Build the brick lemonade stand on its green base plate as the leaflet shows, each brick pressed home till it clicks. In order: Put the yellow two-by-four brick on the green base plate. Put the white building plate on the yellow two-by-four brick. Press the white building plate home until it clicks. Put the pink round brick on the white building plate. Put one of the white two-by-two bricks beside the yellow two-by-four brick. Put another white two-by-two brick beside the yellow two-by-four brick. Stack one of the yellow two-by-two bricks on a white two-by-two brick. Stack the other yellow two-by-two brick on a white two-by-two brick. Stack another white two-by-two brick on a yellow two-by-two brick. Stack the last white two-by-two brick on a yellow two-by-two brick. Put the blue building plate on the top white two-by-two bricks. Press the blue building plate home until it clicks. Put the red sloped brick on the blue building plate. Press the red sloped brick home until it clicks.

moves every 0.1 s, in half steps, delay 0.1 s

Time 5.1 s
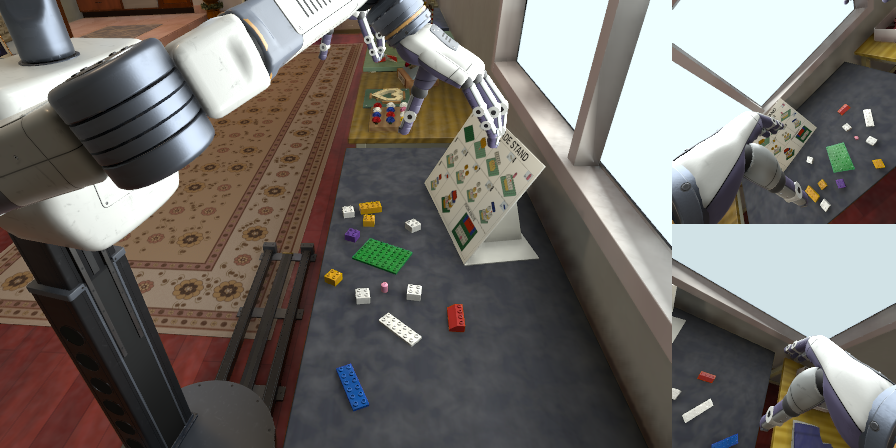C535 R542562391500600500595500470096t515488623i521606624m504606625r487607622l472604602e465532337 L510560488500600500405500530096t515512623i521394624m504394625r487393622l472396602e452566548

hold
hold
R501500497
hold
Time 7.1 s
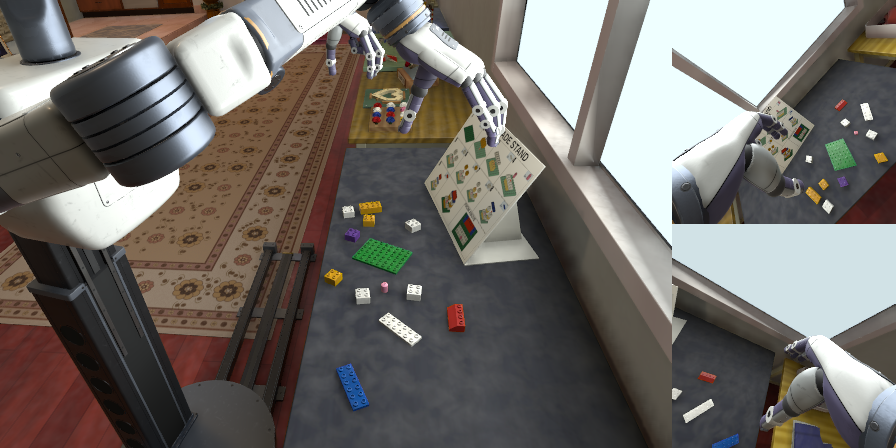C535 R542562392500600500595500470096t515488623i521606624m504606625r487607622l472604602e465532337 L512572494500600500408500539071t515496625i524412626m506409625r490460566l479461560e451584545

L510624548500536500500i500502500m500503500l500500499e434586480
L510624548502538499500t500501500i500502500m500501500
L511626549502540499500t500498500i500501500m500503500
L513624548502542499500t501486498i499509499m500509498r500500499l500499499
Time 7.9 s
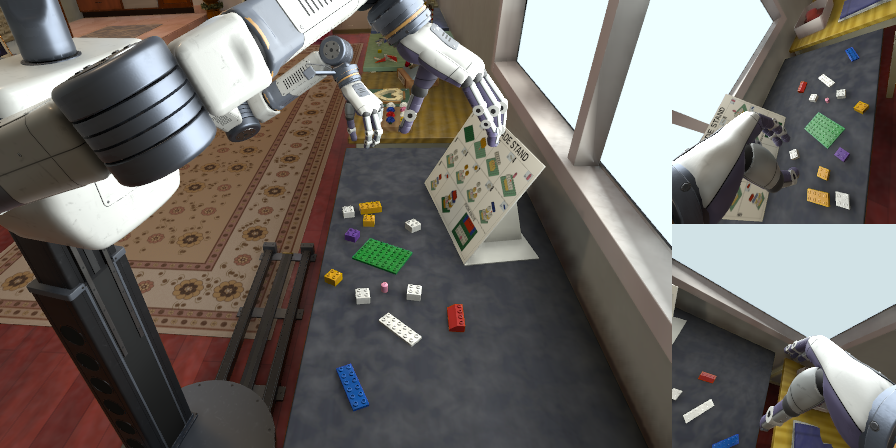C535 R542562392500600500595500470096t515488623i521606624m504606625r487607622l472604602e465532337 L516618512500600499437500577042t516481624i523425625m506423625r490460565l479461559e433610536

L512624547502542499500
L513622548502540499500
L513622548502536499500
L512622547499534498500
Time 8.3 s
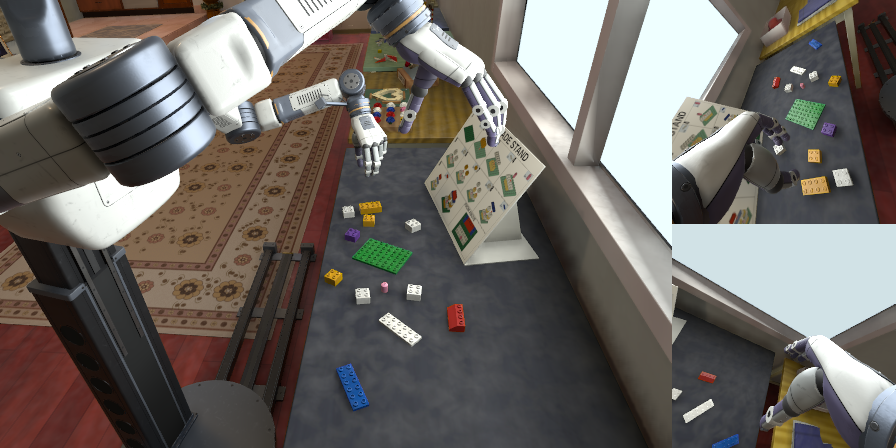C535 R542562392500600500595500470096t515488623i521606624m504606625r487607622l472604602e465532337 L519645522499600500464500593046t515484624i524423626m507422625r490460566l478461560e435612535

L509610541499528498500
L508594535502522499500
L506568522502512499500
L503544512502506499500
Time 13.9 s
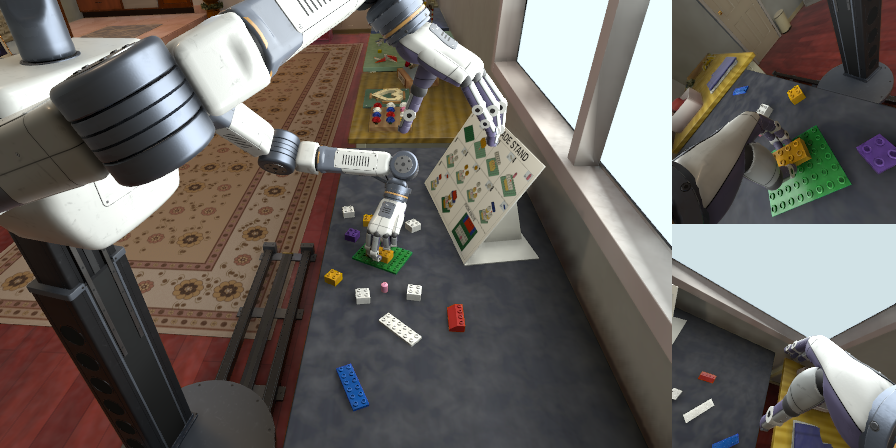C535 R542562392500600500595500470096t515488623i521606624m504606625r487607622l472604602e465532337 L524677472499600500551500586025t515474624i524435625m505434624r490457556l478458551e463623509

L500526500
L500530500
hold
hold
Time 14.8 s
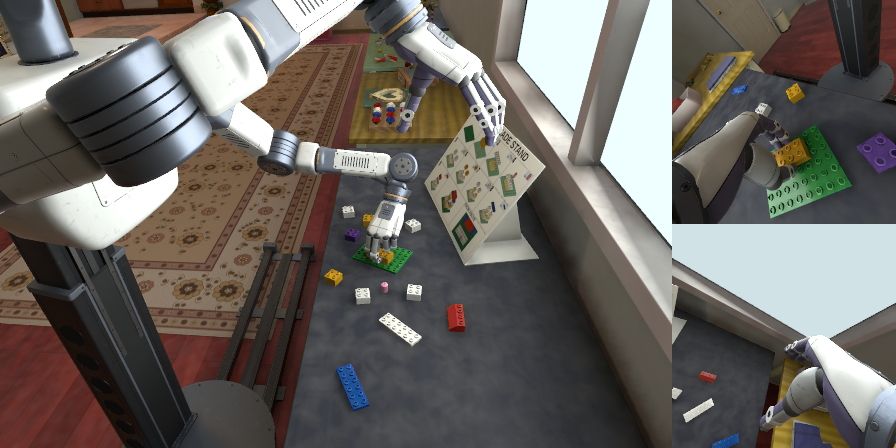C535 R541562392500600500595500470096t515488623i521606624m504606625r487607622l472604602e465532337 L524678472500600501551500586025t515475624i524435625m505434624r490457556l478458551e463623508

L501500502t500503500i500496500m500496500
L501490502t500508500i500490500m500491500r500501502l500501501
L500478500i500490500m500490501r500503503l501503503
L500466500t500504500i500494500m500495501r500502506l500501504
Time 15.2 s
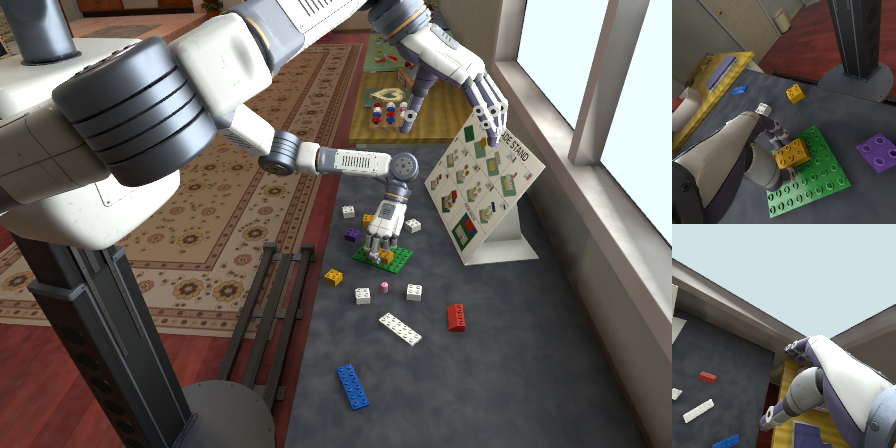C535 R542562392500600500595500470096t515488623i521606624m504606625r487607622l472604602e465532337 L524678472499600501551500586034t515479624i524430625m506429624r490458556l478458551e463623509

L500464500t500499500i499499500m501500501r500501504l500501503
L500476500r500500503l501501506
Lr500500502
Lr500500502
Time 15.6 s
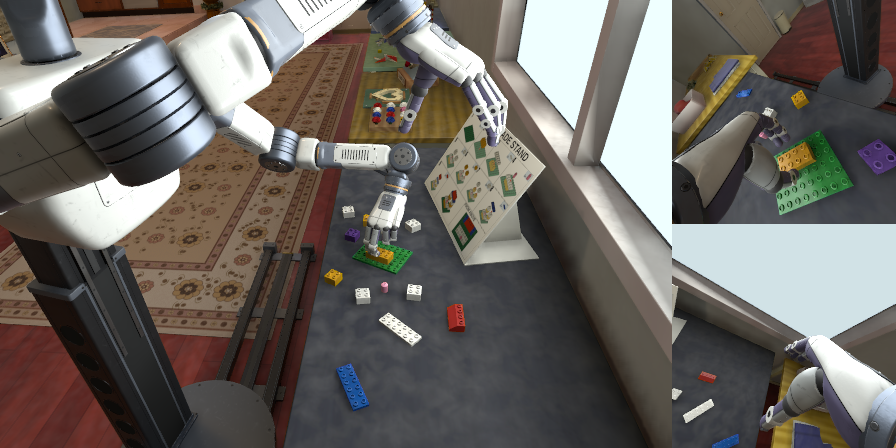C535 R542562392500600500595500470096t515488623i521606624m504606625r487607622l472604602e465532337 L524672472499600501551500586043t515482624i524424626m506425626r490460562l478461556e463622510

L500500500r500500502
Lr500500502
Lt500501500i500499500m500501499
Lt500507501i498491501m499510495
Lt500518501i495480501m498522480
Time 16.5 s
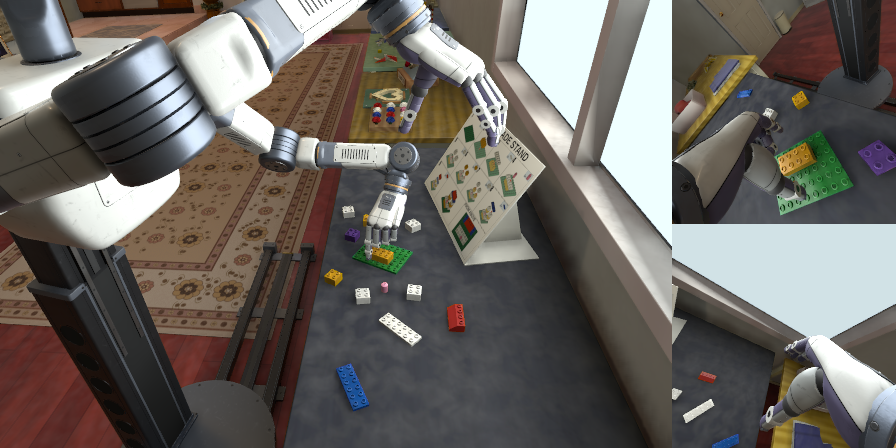C535 R542562392500600500595500470096t515488623i521606624m504606625r487607622l472604602e465532337 L524671472499600501551500586067t515509624i516397625m506456581r490460566l479461559e463622510

Lm500500496
hold
L503498489t499486501i499512502
L504496469500502500500t499485501
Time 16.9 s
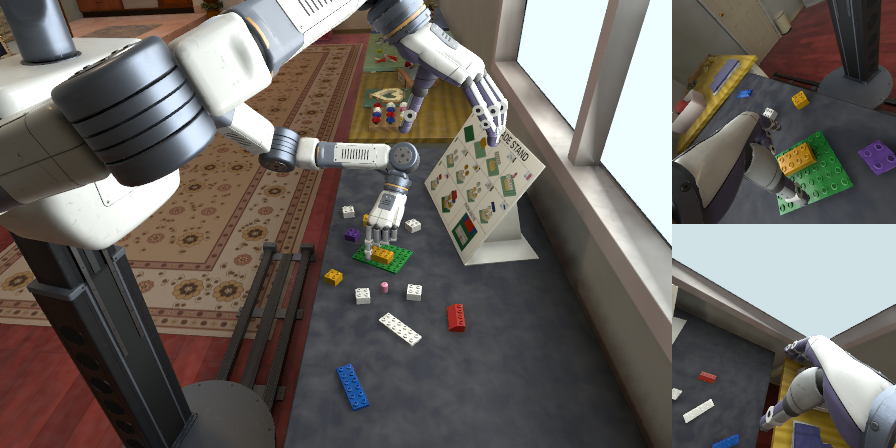C535 R542562392500600500595500470096t515488623i521606624m504606625r487607622l472604602e465532337 L524671472499600501551500586071t516511623i516394624m506456575r490460566l479461559e463622510

L508496436500506500500t500487499i500514499
L510500405500512500500t500491494i500511492
L513502384500518500500t501489487i500512486
L515504376500520500500t501489484i501511484
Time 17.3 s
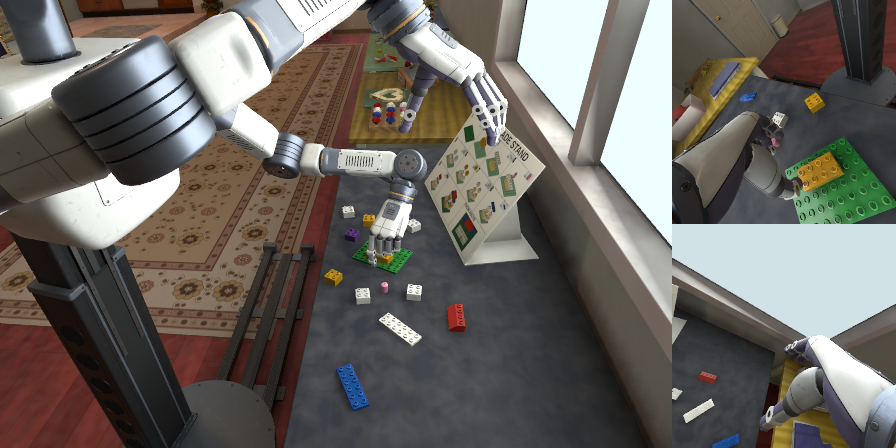C535 R542562392500600500595500470096t515488623i521606624m504606625r487607622l472604602e465532337 L526671458499600500555500583043t515493621i515414621m506456575r490460566l479461559e467623504

L515502376499522498500t501491487i501506491
L515502376499522498500t500493497i501506498m500500499r500500499l500500499
L515504376499522498500t500498498i500502499m501500500r500500501l500499500
L514508374500520500500t500492498i500506498m500500499r500500499l500500499
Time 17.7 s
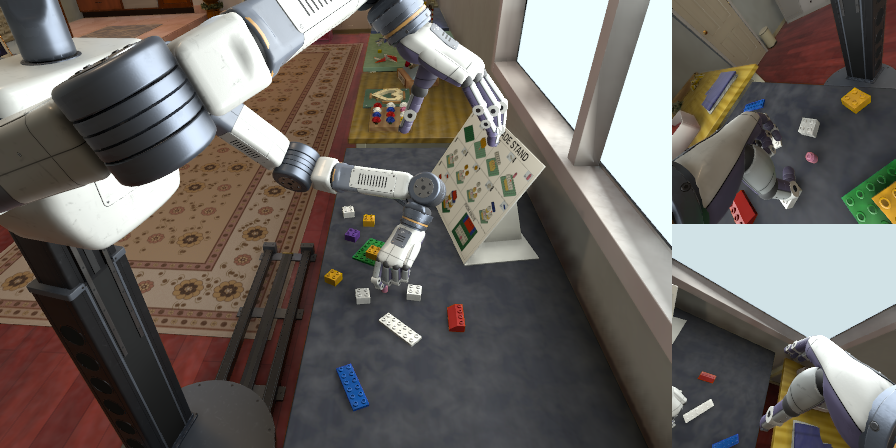C535 R542562392500600500595500470096t515488623i521606624m504606625r487607622l472604602e465532337 L529672434500600500567500574026t516481608i516424609m506456574r490460565l479461559e476623487

L512518389499516498500t501484493i502513494m500500497r500500498l500499498
L509530412499512498500t500502499i500499499m499500500r500500501l500500501
L506536445499508498500i499495501m500500501r500500501
L504532472
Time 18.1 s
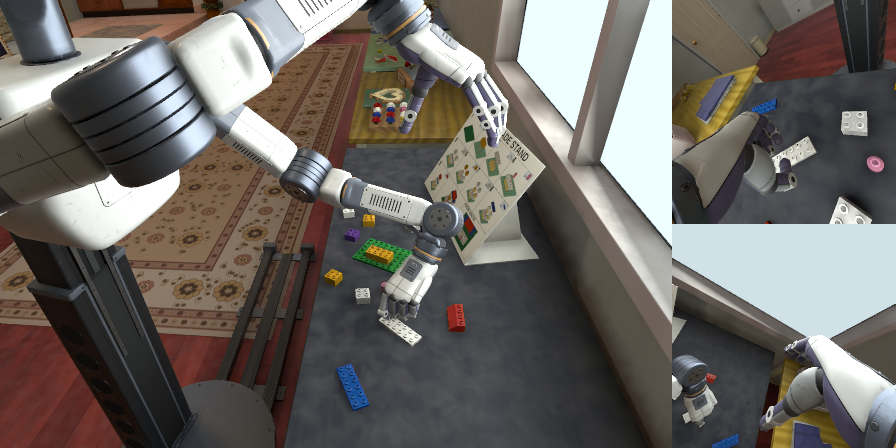C535 R542562392500600500595500470096t515488623i521606624m504606625r487607622l472604602e465532337 L531676413500600500574500567016t517474605i517430606m506457573r490460565l479461559e483619469

L501524490500502500500
hold
hold
hold
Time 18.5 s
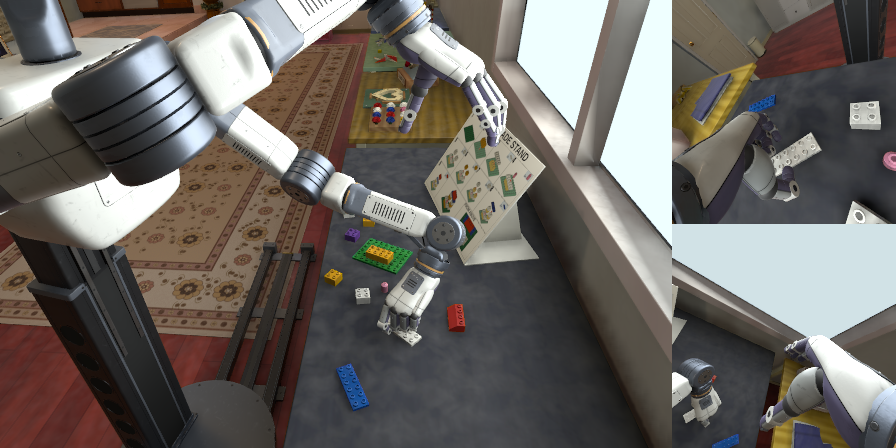C535 R542562392500600500595500470096t515488623i521606624m504606625r487607622l472604602e465532337 L531680411500600501576500566026t516482606i516425608m506456574r490460566l479461560e484617463

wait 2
L501514502
L499526503
L499528503
L499522503
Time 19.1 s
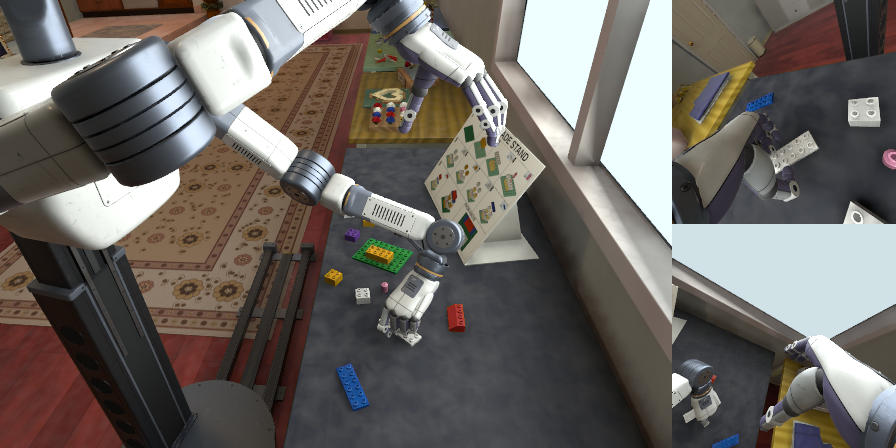C535 R542562392500600500595500470096t515488623i521606624m504606625r487607622l472604602e465532337 L531683412500600500575500566026t516482606i516425608m506456574r490460566l479461560e484617463

L501516502
L500510500
L500504500
hold
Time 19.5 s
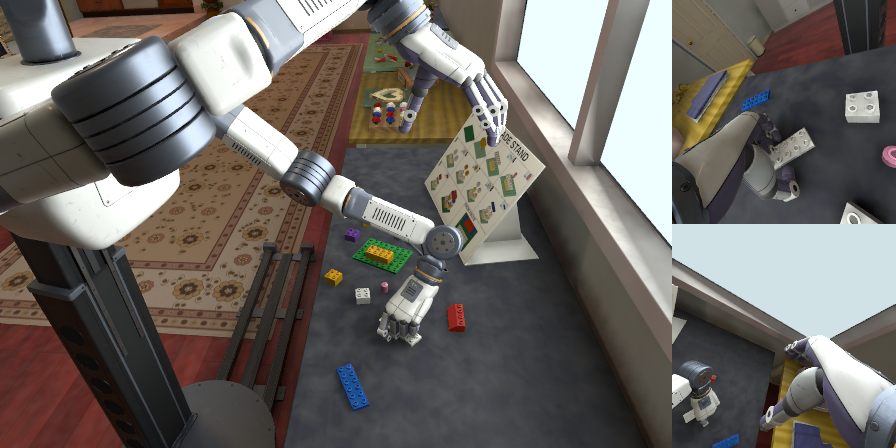C535 R542562392500600500595500470096t515488623i521606624m504606625r487607622l472604602e465532337 L531686412500600500575500566026t516482606i516425607m506456574r490460566l479461560e485617461

hold
Lt500496500i500505500
hold
Li501505500
Lt501498500i501505500
Lt501498500i501505500
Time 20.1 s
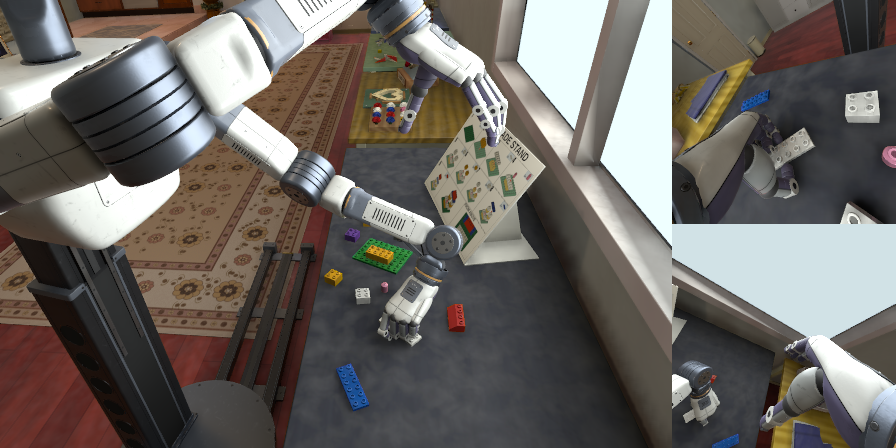C535 R542562392500600500595500470096t515488623i521606624m504606625r487607622l472604602e465532337 L531686412500600500575500566020t516478606i517430607m506456574r490460566l479461560e485617461

Lt500501500
Li499500500
L500502500t500498500i500501500m500500499l500500499
Lt500495499i500503499m500500497r500500497l500500497
L500502500l501500497
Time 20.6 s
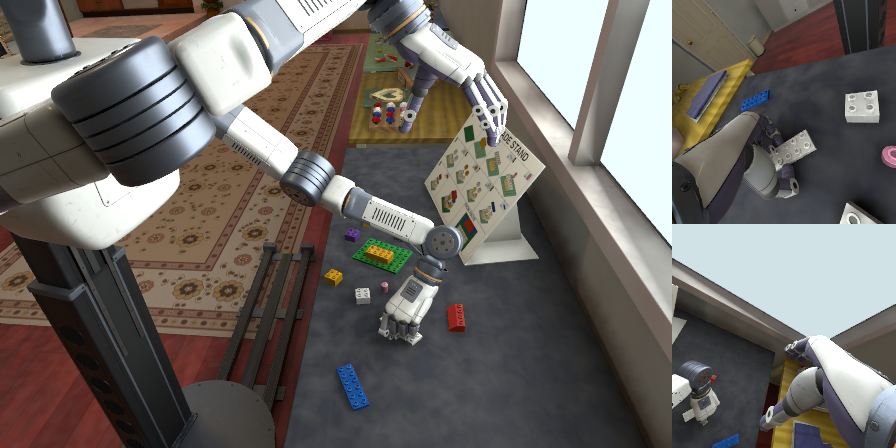C535 R542562392500600500595500470096t515488623i521606624m504606625r487607622l472604602e465532337 L531686412500600500575500566018t517478606i517433607m506456574r490460566l479461560e485617461

Lt500496499i500505499m500500497r500500497
L500504500t500496499i501505499m500500497r500500497l501499497
Lm500500497r500500497
Lm500500497r500500497
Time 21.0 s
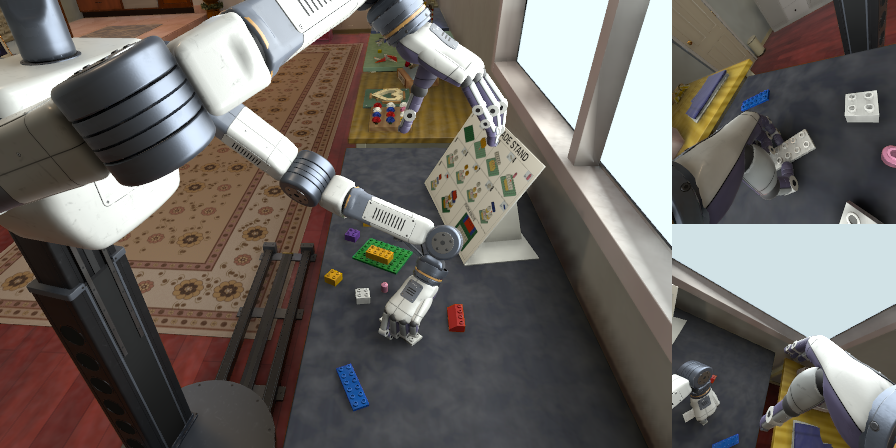C535 R542562392500600500595500470096t515488623i521606624m504606625r487607622l472604602e465532337 L531686412500600500575500566016t517476606i517433607m506456570r490460562l479461556e485617461

Lm500500497r500500497l500500498
hold
Lm500500497r500499498l500500498
L500500500
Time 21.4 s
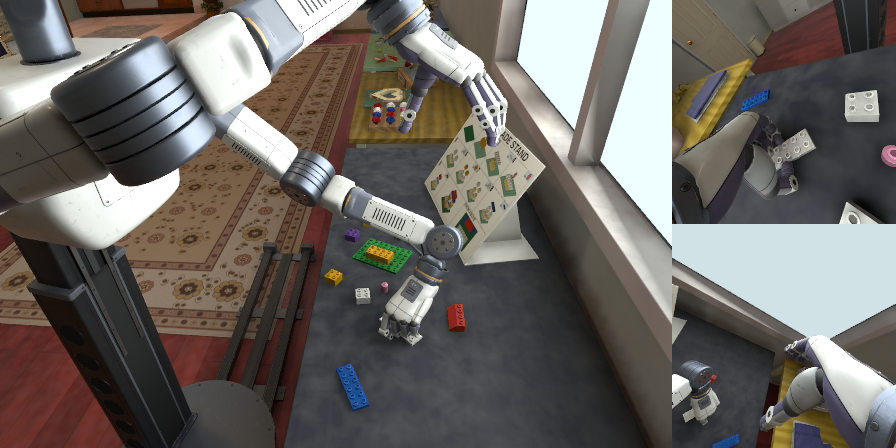C535 R542562392500600500595500470096t515488623i521606624m504606625r487607622l472604602e465532337 L532686412500600500575500566016t517475607i518433608m506456566r491460559l479460553e485617461

L500494500
L498486501m500499498r499499499l500499499
L498472508
L497460523500496500500
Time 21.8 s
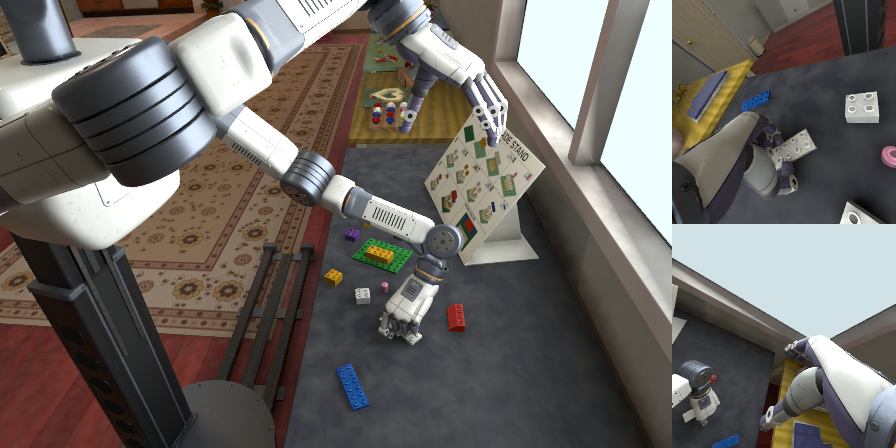C535 R542562392500600500595500470096t515488623i521606624m504606625r487607622l472604602e465532337 L531685412500600500576500566015t517475607i518433608m506456564r490459558l479460552e484617462

L493458558502492499500i501506497r500499499l500499499
L489462593503486498500
L486476619504484500500
L486484626507480500500
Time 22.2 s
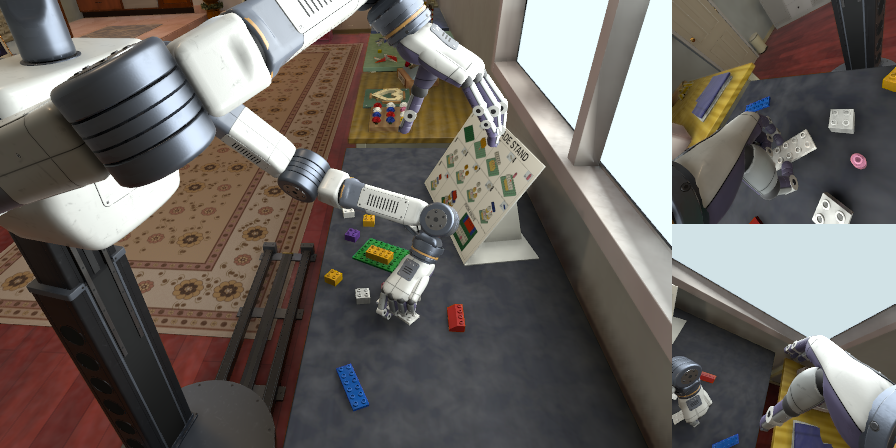C535 R542562392500600500595500470096t515488623i521606624m504606625r487607622l472604602e465532337 L530677422501600502572498569016t517475607i518433608m506455563r490458556l478458551e481621474

L487492623507480500500
L487494623507480500500
L487494623506480501500
L487494621506482501500
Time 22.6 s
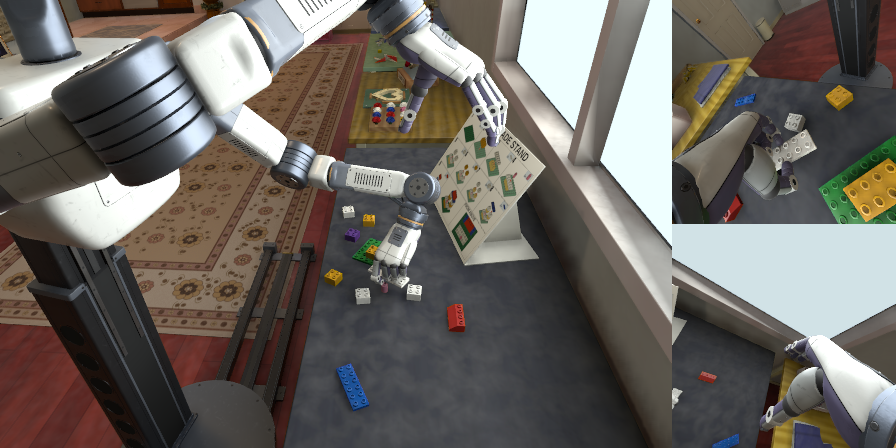C535 R542562392500600500595500470096t515488623i521606624m504606625r487607622l472604602e465532337 L527675446501600506562495578016t517475607i518433608m506455563r490458556l478458551e473623494

L488498603504486500500
L490506583504490500500
L492512556
L497514533
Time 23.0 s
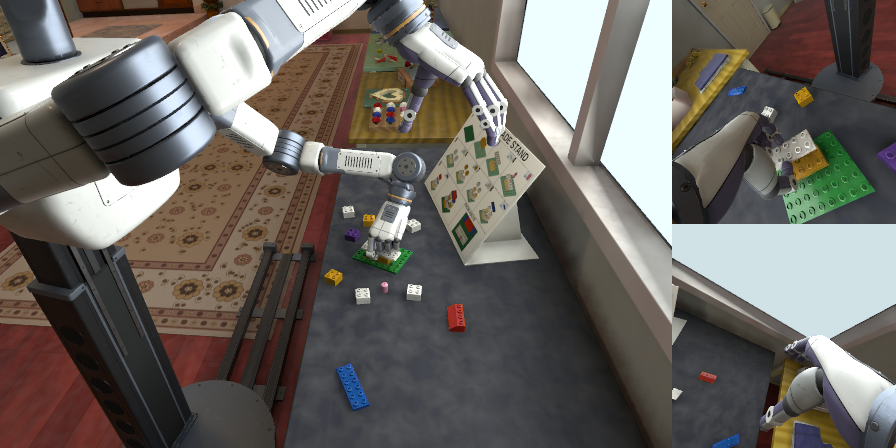C535 R542562392500600500595500470096t515488623i521606624m504606625r487607622l472604602e465532337 L525674467500600509554492584016t517475607i518433608m506455563r490458556l478458551e466622507

L499510514
L500504504
hold
hold
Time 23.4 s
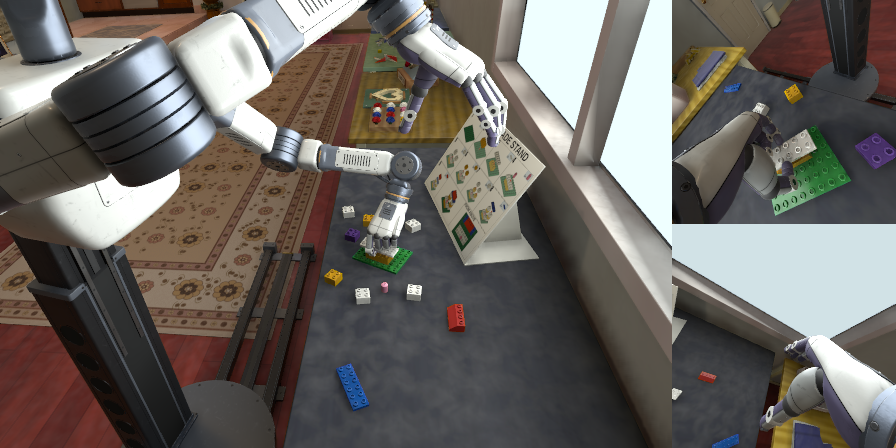C535 R542562392500600500595500470096t515488623i521606624m504606625r487607622l472604602e465532337 L525676472500600510553492584016t517475607i518433608m506455563r490458556l478458551e465621509

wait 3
L502504499492498502500
L503506498487498506500
L503508498489498505500
L503508501
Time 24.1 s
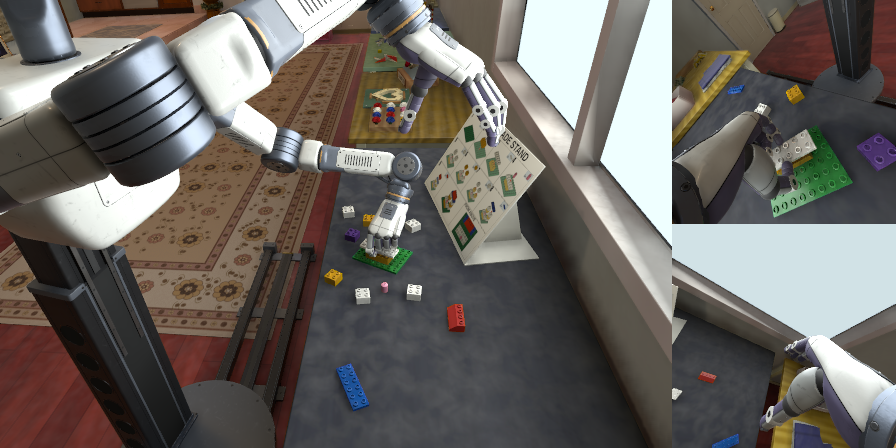C535 R542562392500600500595500470096t515488623i521606624m504606625r487607622l472604602e465532337 L525677471498600504553498585016t517475607i518433608m506455563r490458556l478458551e465621509

L500508500
L500506500
L500504500
hold
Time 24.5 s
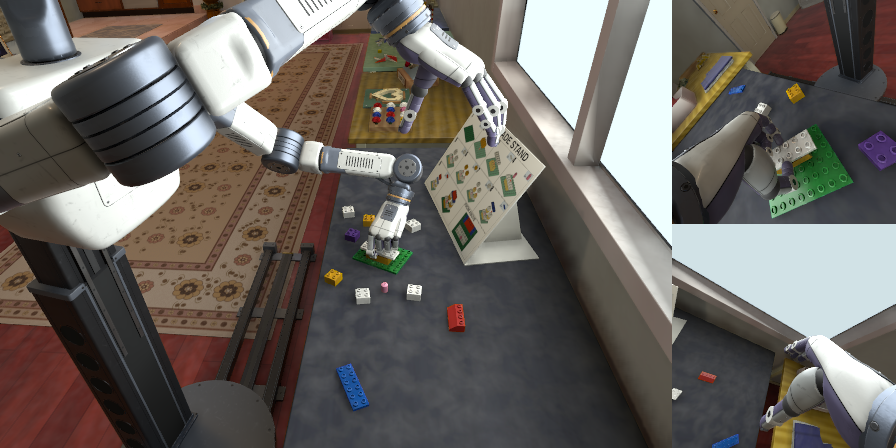C535 R542562392500600500595500470096t515488623i521606624m504606625r487607622l472604602e465532337 L525678471497600503553499585016t517475607i518433608m506455563r490458556l478458551e465622508

L498504501
hold
hold
L500504500
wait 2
Lt500498499i500503499
L500502500t500500501i500501500
Lt500502500i500498500
L500498500t500505500i500496500
L500490500t499507501i499493500m500501503r500501502l500501501
L501478502498500501500t499505500i499494500m500501506r500503503l500500503
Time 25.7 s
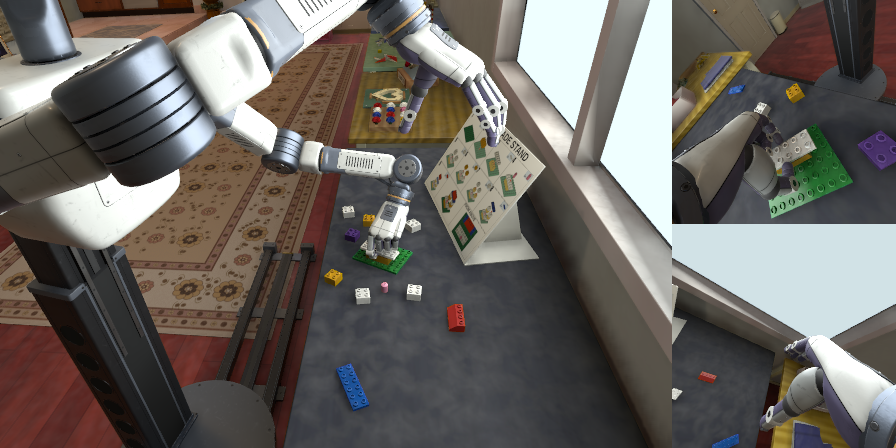C535 R542562392500600500595500470096t515488623i521606624m504606625r487607622l472604602e465532337 L525678471497600503553499585019t517477607i518431607m506455563r490458556l478458551e465622508

L502468503490500504500t499502499r500501506l500501504
L503462505480500505500m500500506l501503504
L501466506475500508500t500499499m500500506r500501503l501502505e506488510
L501474506476500507500r500500502e508484514
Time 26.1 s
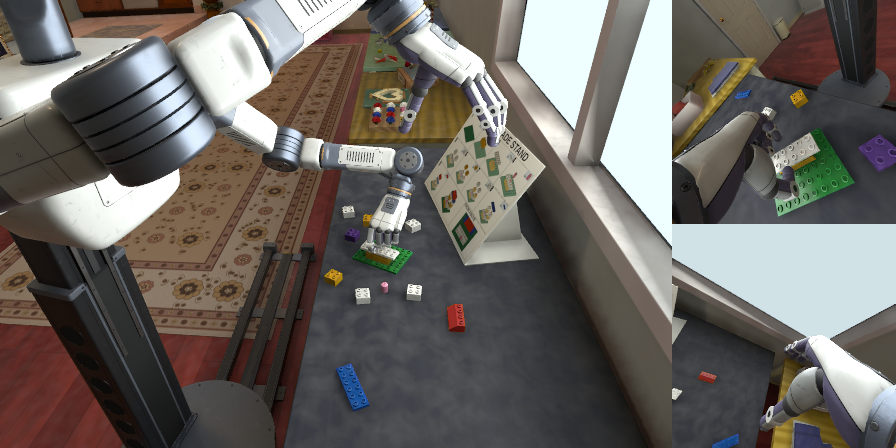C535 R542562392500600500595500470096t515488623i521606624m504606625r487607622l472604602e465532337 L525673472496600497553505585026t516482606i517425607m506456569r490460562l478460555e466621509

L502486503484500505500m500500503r500500502e507486512
Lr500500502l500500502
Lr500500502
Lr500500502
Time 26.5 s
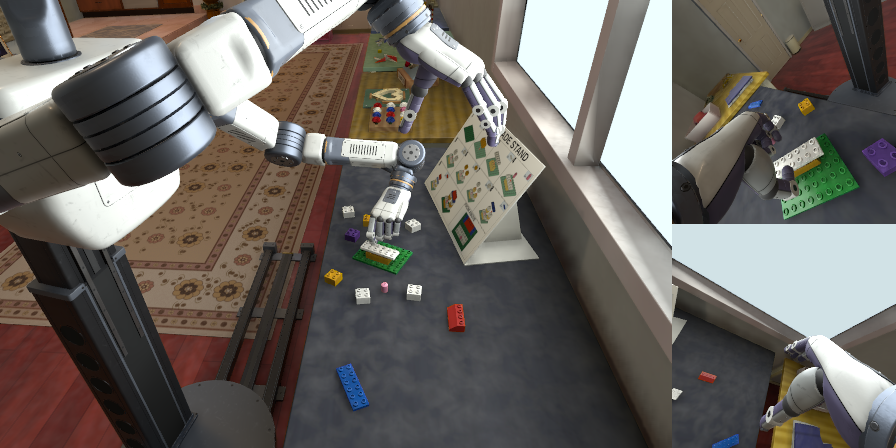C535 R542562392500600500595500470096t515488623i521606624m504606625r487607622l472604602e465532337 L525669472492599486552516584025t516481606i517425607m506456574r490460564l479461559e467618511

L500500500
Lt504498502i499497502m500500501
Lt526485504i499481507m499501515r500501504l500500501
Lt545465497i501456505m498471545r498491534l499500516
Lt547446483i505446495m497419544r494450554l493478540
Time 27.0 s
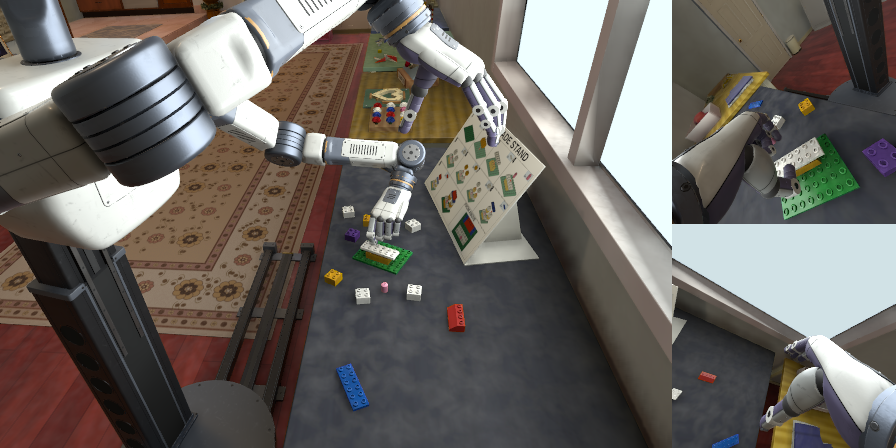C535 R542562392500600500595500470096t515488623i521606624m504606625r487607622l472604602e465532337 L525669472492599486552516584024t523478609i516420611m506457578r490460567l479461560e467618511

Lt525438469i508453482m499398515r493406533l482435536
Lt497446468i509474484m500422487r494405497l482420509
Lt487466478i507489491r498441477l485440487
Lt490486491i503501501m501493494r500483489
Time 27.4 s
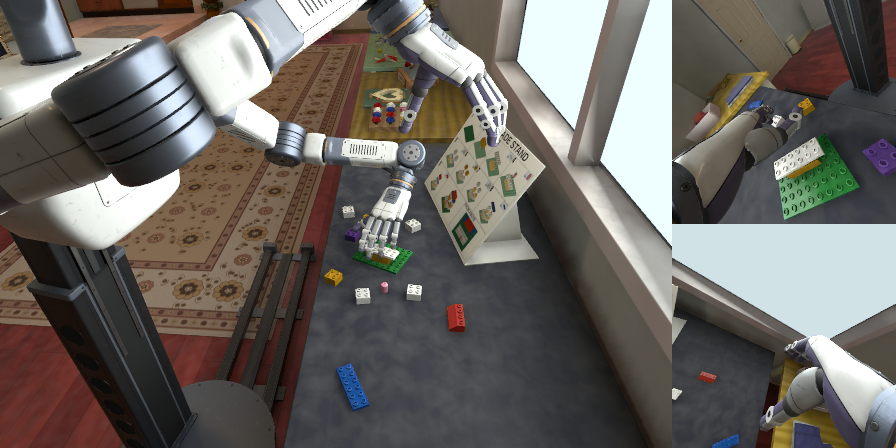C535 R542562392500600500595500470096t515488623i521606624m504606625r487607622l472604602e465532337 L525669472492599486552516584037t570412583i523360600m504360614r483377614l463404603e467618511

Lt496506505i495524520m500520512r500504504l498496496
Lt494522514i491555530m499568515r502545521l501517511
Lt483536513i492581522m501596482r505587502l511559512
Lt470544503i497568508m502578455r507588464l519577482
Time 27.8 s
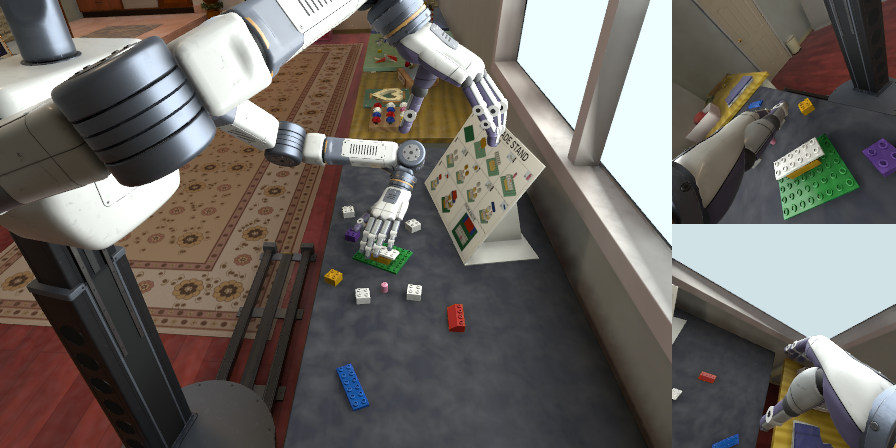C535 R542562392500600500595500470096t515488623i521606624m504606625r487607622l472604602e465532337 L525669472492599486552516584019t559401578i523370610m504365616r483363605l458381589e467618511

Lt471537494i500539498m503536453r505555446l516560463
Lt479525493i501514497l511523464
Lt491510496i500505499
Lt496505498i500505499l501501494
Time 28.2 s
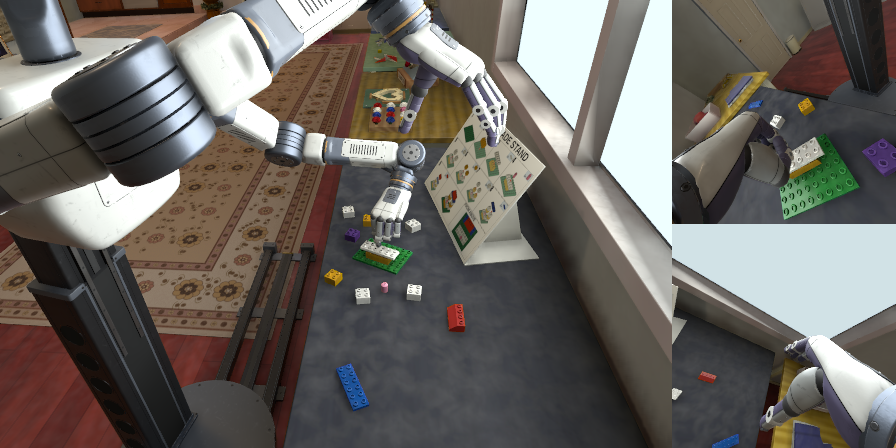C535 R542562392500600500595500470096t515488623i521606624m504606625r487607622l472604602e465532337 L525669472492599486552516584000t526451582i517447626m506456576r490459570l477462567e467618511

L500504500t498502499i500505499l500500496
L500514500i500503499
L500520500l500499498
L500520500
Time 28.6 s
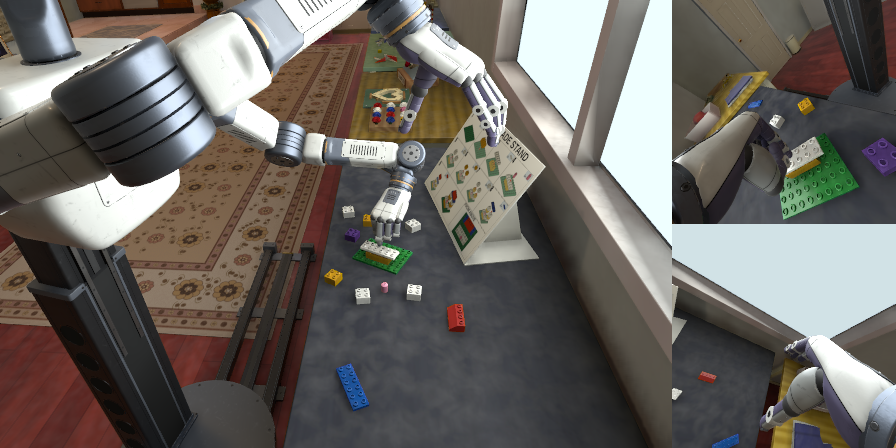C535 R542562392500600500595500470096t515488623i521606624m504606625r487607622l472604602e465532337 L525670472492599486552516584000t522455580i517452625m506456575r490460567l478462561e467618511

L500516500
L500514500
L500516500i500501500
L500522500
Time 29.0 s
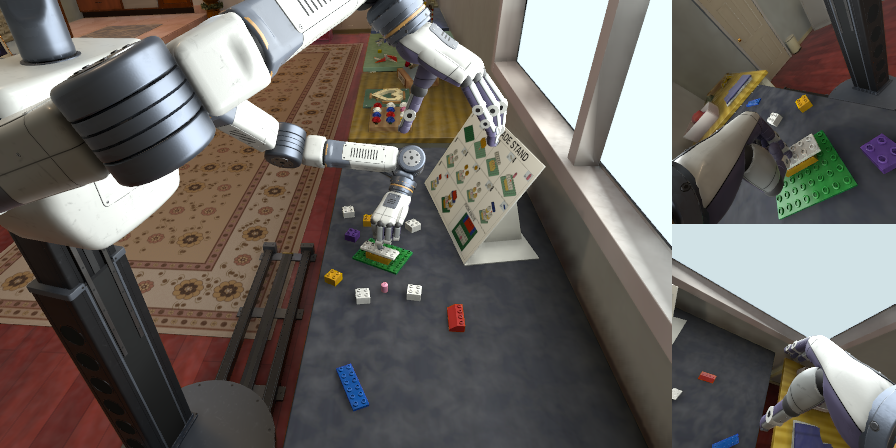C535 R542562392500600500595500470096t515488623i521606624m504606625r487607622l472604602e465532337 L525673472492599486552516584000t521456580i517453624m506456575r490460567l478461560e467619510

L501528502i500499500
L501532502
L502534503
L502538503
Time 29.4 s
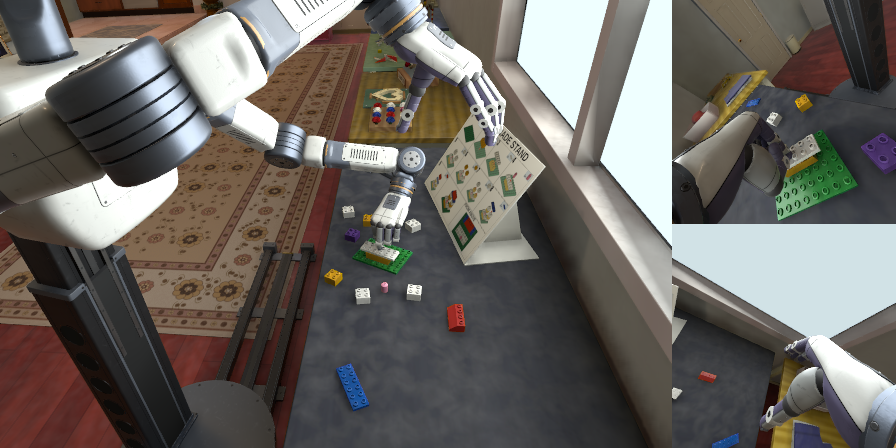C535 R541562392500600500595500470096t515488623i521606624m504606625r487607622l472604602e465532337 L525674472492599485552517584000t521456580i518454624m506456575r490460567l478461560e468619509

L502538503
Li499497501
hold
Li499496501
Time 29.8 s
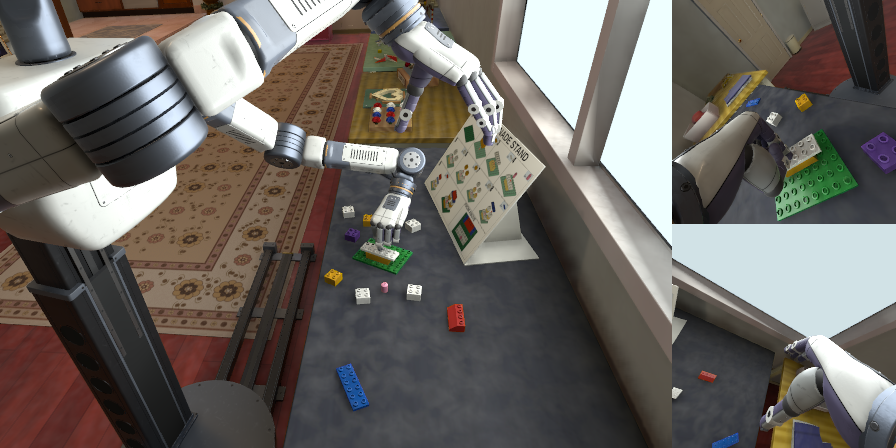C535 R540562392500600500595500470096t515488623i521606624m504606625r487607622l472604602e465532337 L525674472492599485552517584000t521456580i518455623m506456575r490460567l478461560e468619509

Li499496502
L503536501i499495502
L503522501
L504508502i499494502
L504500502
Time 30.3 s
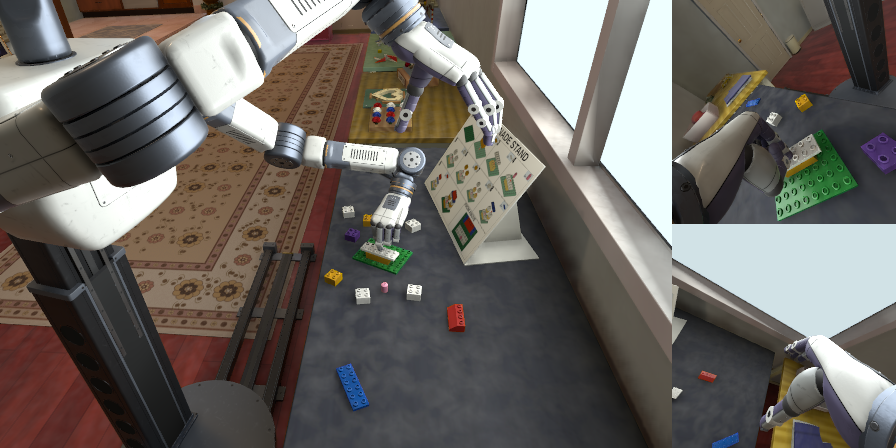C535 R541562392500600500595500470096t515488623i521606624m504606625r487607622l472604602e465532337 L525674472492599485552516584000t521456580i518454624m506456575r490460567l478461560e468619509

L503492501i499494502
L499484498
L497478499i499500500
L497484499i500503499
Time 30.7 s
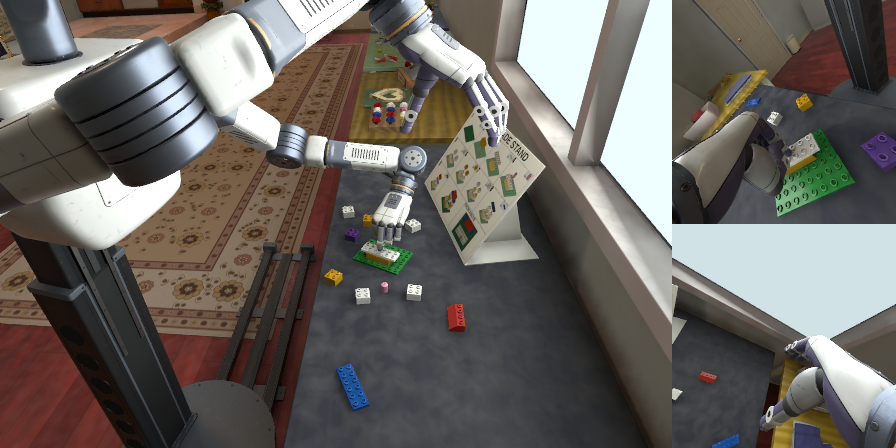C535 R542562392500600500595500470096t515488623i521606624m504606625r487607622l472604602e465532337 L526672472492599486552516584000t521456580i517448626m506456575r490460567l478461560e468619510

Li501504499
hold
hold
hold
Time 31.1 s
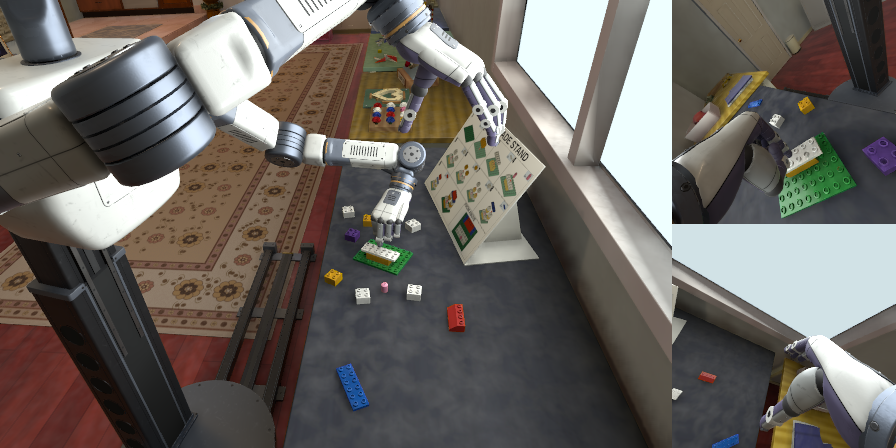C535 R542562392500600500595500470096t515488623i521606624m504606625r487607622l472604602e465532337 L526670472492599486552516584000t521456580i517451625m506456575r490460567l478461560e467618510

L500500500t500500502i499497501
Lt499502518i499483504m499500511
Lt496519538i501465504m498487533
Lt495542541i504453500m499456547l501500500
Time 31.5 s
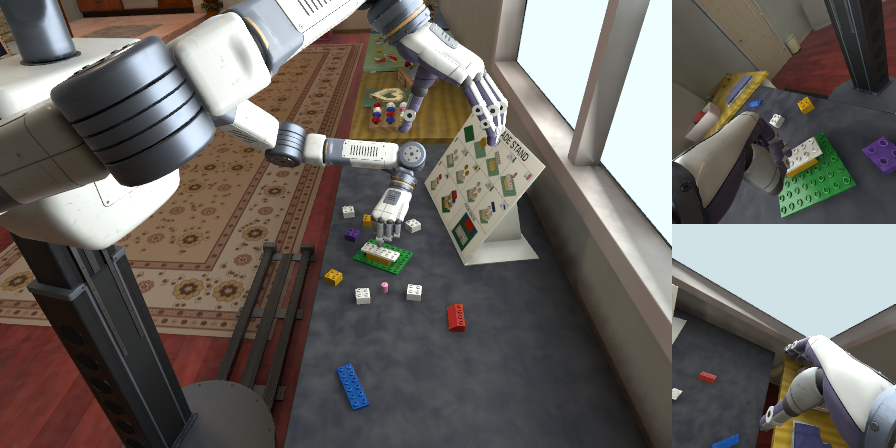C535 R542562392500600500595500470096t515488623i521606624m504606625r487607622l472604602e465532337 L526670472492599486552516584000t521456581i517450625m506456575r490460567l478461560e467618510

Lt495552525i505460497m501442538
Li506474495m502453517
Lt499519498m502474502
Lt500507498
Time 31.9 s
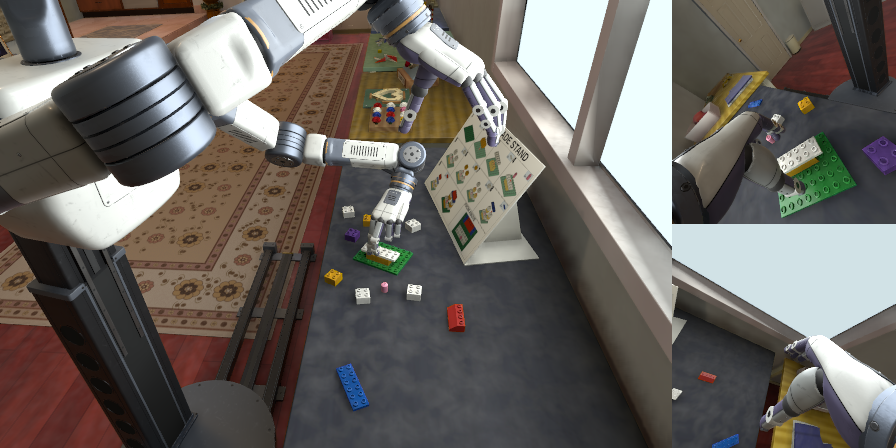C535 R542562392500600500595500470096t515488623i521606624m504606625r487607622l472604602e465532337 L526670472492599486552516584089t515505625i521400626m506403626r490460567l478461560e467618510

hold
hold
L499494484502492499500t500489501i500506500m500507500
L500490465504482500500t500483501i500511500m500512500
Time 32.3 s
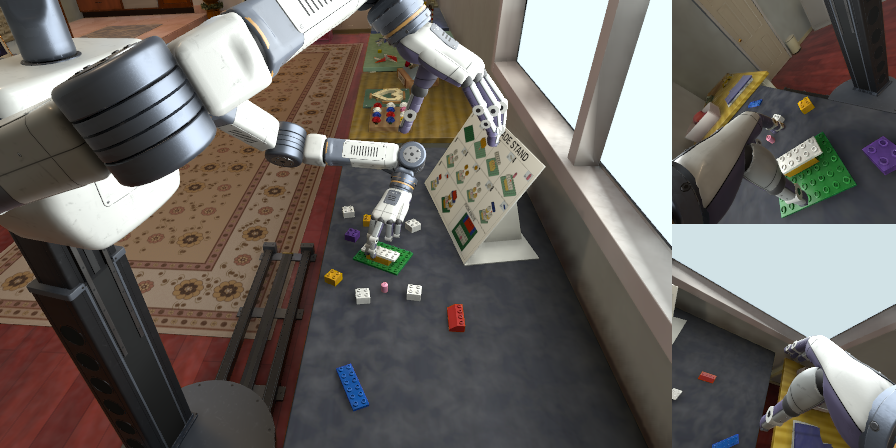C535 R542562392500600500595500470096t515488623i521606624m504606625r487607622l472604602e465532337 L526670472492599486552516584096t515512623i524397625m507394625r490460567l478461560e467618510

L498488443506468499500m500511500
L499490433510456496500t500488500i500510500m500512500
L498492428511450495500t500486500i500511500m500512500
L499492433510448496500t500485500i500512500m500512500
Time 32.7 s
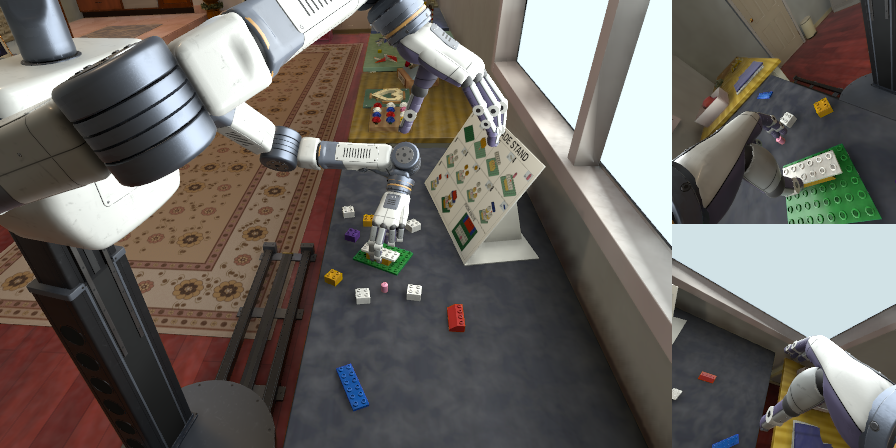C535 R542562392500600500595500470096t515488623i521606624m504606625r487607622l472604602e465532337 L526669463496599489536512593071t515495624i523409625m506407625r490460567l478461560e463622510

L499496433510448496500t500487500i500510500m500512500
L499502433511448498500t500491500i500512500m500512500
L498514440509456499500t500499500i500510500m500512500
L500526453507464500500t500499500i500506500m500506500
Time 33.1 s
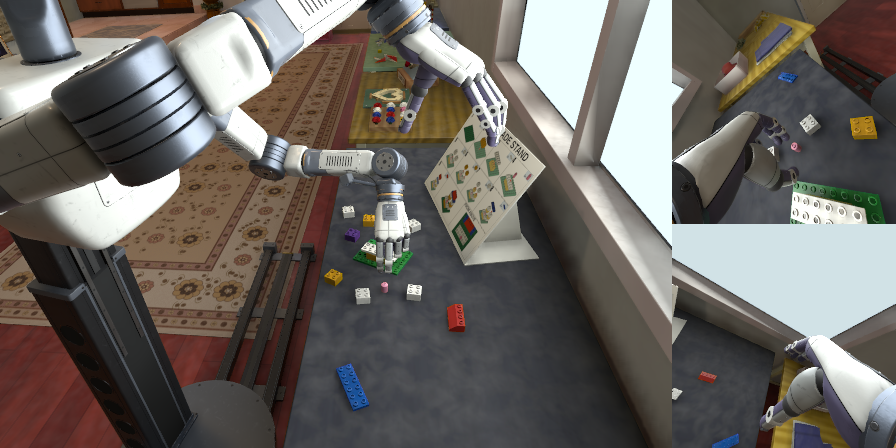C535 R542562392500600500595500470096t515488623i521606624m504606625r487607622l472604602e465532337 L526668450500600496502504600041t515479624i523424626m506422626r490460567l478461560e456627508

L499532472504478500500t500501500i500501500m500501500
L502528487503488501500t501488498i500506499m500505498r500500498l501500499
L501518497t500497500i500501500m500502500r501500500l501500500
Lt500489498i500507499m500507499r500500499l501500499
